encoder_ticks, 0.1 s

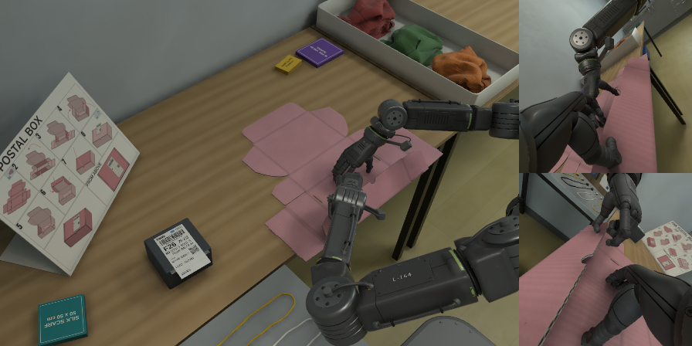R joints 52 20 -63 75 77 -60 -42, 535 6 13, 1 2 -100, 15 99 2, 81, tips 13 -9 103, 18 89 104, 2 92 105, -11 90 102, -24 88 86. L joints 46 54 -72 113 55 -29 7, 474 92 51, 17 -24 -96, -57 77 -29, 24, tips 14 -15 90, 14 -66 91, 5 -37 63, -8 -33 56, -18 -33 50. Torso joints 697. Base. Camera -7 832 1076, 50 -44 -74, -65 -76 1
2638,2273,1327,2899,2921,1370,1574,81,13,-9,103,18,89,104,2,92,105,-11,90,102,-24,88,86,2575,2663,1226,3335,2675,1719,2123,24,14,-15,90,14,-66,91,5,-37,63,-8,-33,56,-18,-33,50,697,0,0,2048

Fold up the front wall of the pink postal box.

2641,2263,1319,2881,2917,1362,1572,81,14,-7,103,18,89,104,5,88,107,-11,90,102,-24,88,86,2612,2630,1191,3274,2710,1708,2090,24,12,-15,89,13,-65,91,5,-37,63,-8,-33,56,-18,-33,50,696,0,0,2048
